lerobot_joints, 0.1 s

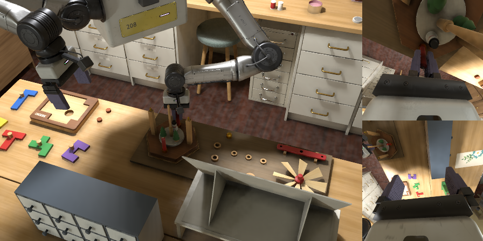R joints -7 122 16 127 -61 65 -2, 389 -343 525, 18 12 -98, 66 -75 3, 94. L joints 53 18 -116 126 -148 85 89, 208 20 97, 12 -6 -99, -50 -87 0, 13. Torso joints 732. Base. Camera 1169 -419 1149, -63 30 -72, 47 88 -5
{"right_j1.pos": -6.7, "right_j2.pos": 122.1, "right_j3.pos": 15.7, "right_j4.pos": 126.6, "right_j5.pos": -61.1, "right_j6.pos": 64.9, "right_j7.pos": -1.8, "right_grip.pos": 100, "left_j1.pos": 53.1, "left_j2.pos": 18.2, "left_j3.pos": -115.7, "left_j4.pos": 125.8, "left_j5.pos": -147.7, "left_j6.pos": 85.1, "left_j7.pos": 88.9, "left_grip.pos": 14, "t1.pos": 731.6, "forward.pos": 0.0, "left.pos": 0.0, "turn_left.pos": 0.0}

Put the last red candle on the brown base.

{"right_j1.pos": -6.7, "right_j2.pos": 122.1, "right_j3.pos": 15.7, "right_j4.pos": 126.6, "right_j5.pos": -61.1, "right_j6.pos": 64.9, "right_j7.pos": -1.8, "right_grip.pos": 100, "left_j1.pos": 52.6, "left_j2.pos": 18.2, "left_j3.pos": -116.0, "left_j4.pos": 124.8, "left_j5.pos": -148.4, "left_j6.pos": 84.3, "left_j7.pos": 88.6, "left_grip.pos": 10, "t1.pos": 731.5, "forward.pos": 0.0, "left.pos": 0.0, "turn_left.pos": 0.0}
